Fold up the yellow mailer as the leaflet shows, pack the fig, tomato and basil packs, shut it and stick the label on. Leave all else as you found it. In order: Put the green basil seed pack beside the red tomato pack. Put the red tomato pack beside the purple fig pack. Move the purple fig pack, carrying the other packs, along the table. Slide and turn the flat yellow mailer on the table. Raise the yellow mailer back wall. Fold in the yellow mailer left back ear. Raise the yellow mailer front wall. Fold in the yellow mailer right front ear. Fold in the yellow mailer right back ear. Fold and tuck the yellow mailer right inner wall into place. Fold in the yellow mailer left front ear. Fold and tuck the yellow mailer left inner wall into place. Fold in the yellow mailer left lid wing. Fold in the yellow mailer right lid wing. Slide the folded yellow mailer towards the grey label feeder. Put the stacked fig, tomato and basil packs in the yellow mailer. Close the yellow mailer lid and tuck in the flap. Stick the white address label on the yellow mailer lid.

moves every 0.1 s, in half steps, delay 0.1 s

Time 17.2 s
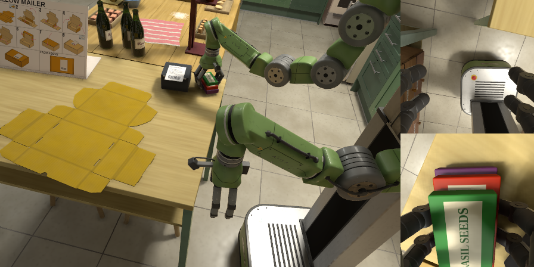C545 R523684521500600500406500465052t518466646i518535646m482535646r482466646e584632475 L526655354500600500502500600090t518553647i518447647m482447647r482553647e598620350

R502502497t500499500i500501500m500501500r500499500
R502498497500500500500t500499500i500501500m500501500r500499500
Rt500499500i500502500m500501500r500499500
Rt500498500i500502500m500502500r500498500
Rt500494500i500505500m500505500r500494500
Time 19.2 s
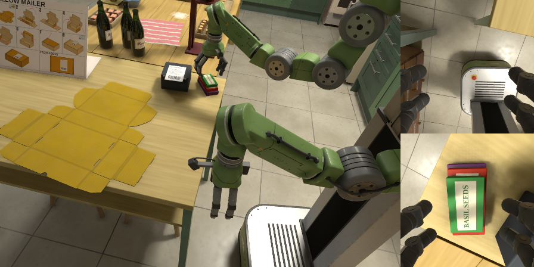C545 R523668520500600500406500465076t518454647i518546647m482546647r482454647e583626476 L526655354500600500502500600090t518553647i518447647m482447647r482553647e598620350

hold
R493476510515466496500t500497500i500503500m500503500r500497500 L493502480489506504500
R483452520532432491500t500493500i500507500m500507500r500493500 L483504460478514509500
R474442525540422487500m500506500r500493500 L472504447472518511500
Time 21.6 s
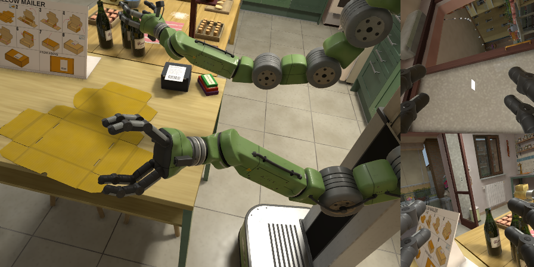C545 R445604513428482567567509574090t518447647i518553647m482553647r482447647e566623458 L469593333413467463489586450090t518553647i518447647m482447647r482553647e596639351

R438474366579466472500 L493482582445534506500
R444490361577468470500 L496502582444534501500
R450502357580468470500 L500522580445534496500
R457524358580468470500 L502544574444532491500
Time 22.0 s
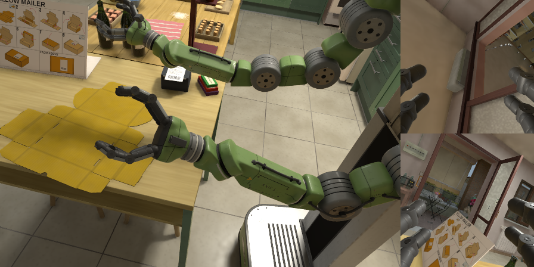C545 R430599483411471534544450574090t518447647i518553647m482553647r482447647e564623454 L466591352410457501471559425090t518553647i518447647m482447647r482553647e596642350

R466540362579470472500 L502560567445532486500
R474558368578470469500 L506580555446530479500e508486493
R484572375578470466500 L509596542448526473500
R494586388578472466500 L512608524450522470500
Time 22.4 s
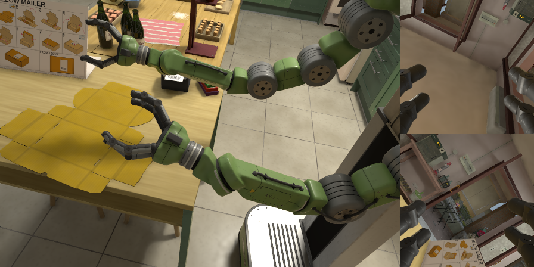C545 R422610452401483499515408537090t518447647i518553647m482553647r482447647e561628450 L467606366409475534459531414090t518553647i518447647m482447647r482553647e598642348

R500598403578474466500 L514612508452518467500
R508608423579474464500 L519612492456512465500
R516616442579476462500 L520604480464508465500
R525618466577480460500 L521592476468504469500
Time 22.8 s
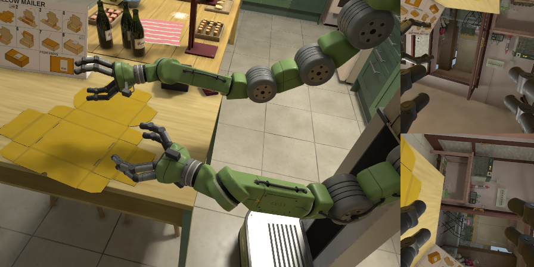C545 R422634432403517480488403478090t518447647i518553647m482553647r482447647e560629447 L470632367412511547454512412090t518553647i518447647m482447647r482553647e600640347

R530614490577486460500 L522580471472502471500
R538608513578490459500 L523566470476502475500
R542596534577492458500 L523560470481500476500
R547578550576498459500 L522552471483498480500
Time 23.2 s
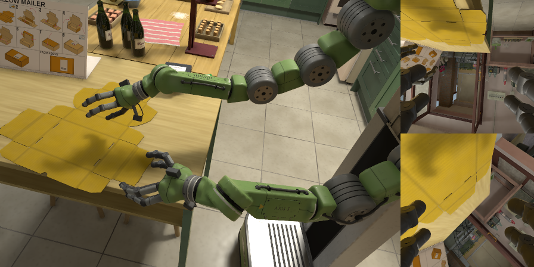C545 R429660432416553492468439428090t518447647i518553647m482553647r482447647e560628443 L475650361418538544454505411090t518553647i518447647m482447647r482553647e601639346

R548558563572502464500e494494488 L520544473484498481500e498488499
R544536565563504470500e491490486 L519538474486498482500
R536518559551506476500 L517532478488498486500
R521504536531506486500 L511518486492498491500
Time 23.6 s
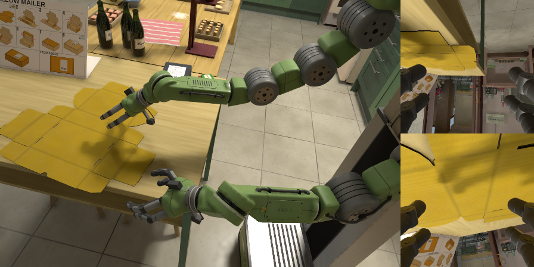C545 R439671446432569524459490409090t518447647i518553647m482553647r482447647e559627440 L479660354424553538456501410090t518553647i518447647m482447647r482553647e602637346

R509502512
L502498501
hold
R503498500 L502498501
hold
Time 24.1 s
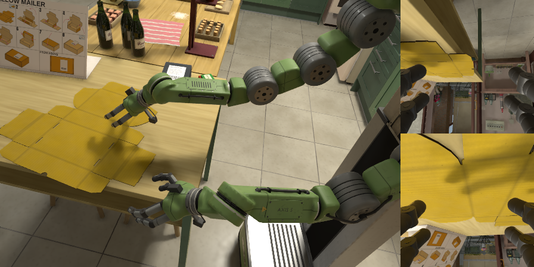C545 R441672449435570531457500410090t518447647i518553647m482553647r482447647e558626439 L479662353425556536457500410090t518553647i518447647m482447647r482553647e602637346

R503510500
R502532501
R502544501
R502540501
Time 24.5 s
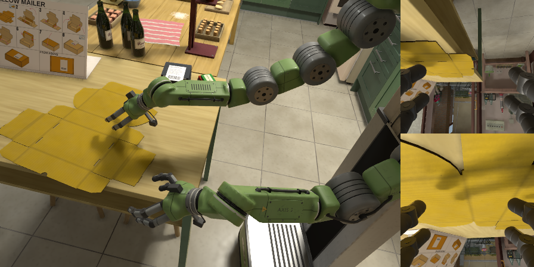C545 R441677449435570531456500410090t518447647i518553647m482553647r482447647e558626439 L479662353425556536457500410090t518553647i518447647m482447647r482553647e602637346

R503530500
R504522501
R510520500498494499500
R519520502499482494500
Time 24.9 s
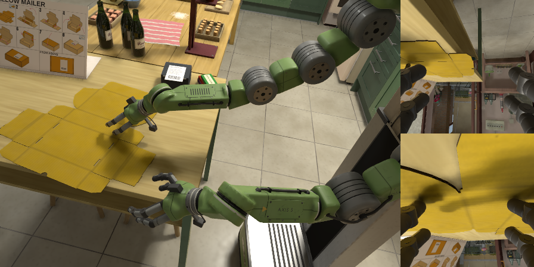C545 R440681449434569531457499410089t518447647i518552646m482553647r482447647e557626439 L480661353425556536457500410090t518553647i518447647m482447647r482553647e601637346

R525520504500472493500i500501500
R531518506500468493500
R534518508499468492500
R533518510500468490500
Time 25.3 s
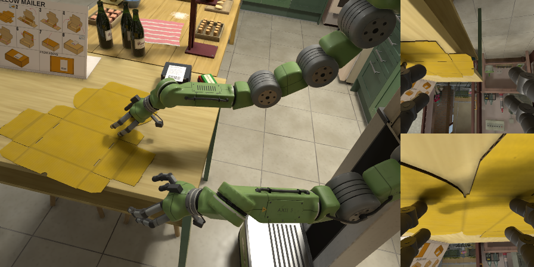C545 R444682448431571517475499403090t517449647i518555646m482553647r482447647e563631443 L479662353425556536457500410090t518553647i518447647m482447647r482553647e601637345

R532518511502468491500
R532518511500466493500t502497499i500498501
R532518511500466493500i500496501
R532518511502468491500
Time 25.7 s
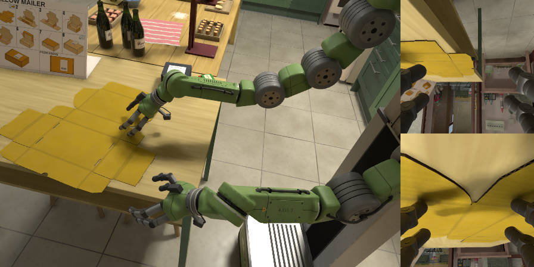C545 R449682449432573501498499400091t518448646i518556646m482553647r482447647e568635448 L480662353425556536457500410090t518553647i518447647m482447647r482553647e601637345

R532518511502468491500t502497500i500495501
R533518510503468492500
R532518507503466492500i500495501
R532518504503466492500
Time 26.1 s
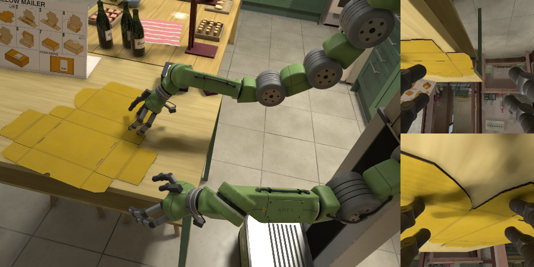C545 R454682450436576486521500402092t519446646i518554646m482553647r482447647e571636452 L480662353425556536457500410090t518553647i518447647m482447647r482553647e601637345

R532518501503468492500i500496501
R530520500504468491500t500501501
R530520497506466492500
R530518493505466494500t500504501i500500501
